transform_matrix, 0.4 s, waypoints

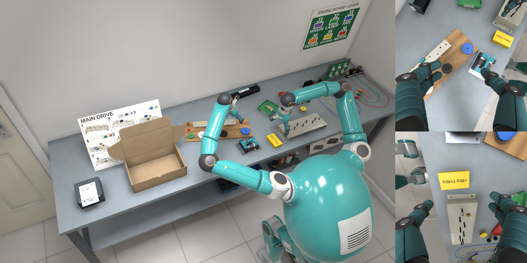R 438 -25 124, 9 -11 -99, 99 5 9, 107, tips 0 -63 146, 12 61 147, -12 61 147. L 537 217 199, 20 -42 -89, -90 -43 0, 74, tips 0 46 146, 12 -45 147, -12 -45 147. Base. Camera -375 843 1345, 59 -27 -76, -40 -92 1
right matrix: -0.036 0.995 0.095 0.438 0.993 0.047 -0.110 -0.025 -0.114 0.090 -0.989 0.124; gripper: 0.107; thumb: 0.000 -0.063 0.146; index: 0.012 0.061 0.147; middle: -0.012 0.061 0.147
left matrix: 0.381 -0.903 0.197 0.537 -0.800 -0.429 -0.420 0.217 0.464 0.003 -0.886 0.199; gripper: 0.074; thumb: 0.000 0.046 0.146; index: 0.012 -0.045 0.147; middle: -0.012 -0.045 0.147
base: 0.000 0.000 0.000

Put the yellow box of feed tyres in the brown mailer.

right matrix: -0.035 0.999 -0.001 0.426 0.982 0.034 -0.184 -0.017 -0.184 -0.008 -0.983 0.083; thumb: 0.000 -0.063 0.145
left matrix: 0.381 -0.903 0.197 0.537 -0.799 -0.429 -0.421 0.217 0.465 0.003 -0.885 0.199
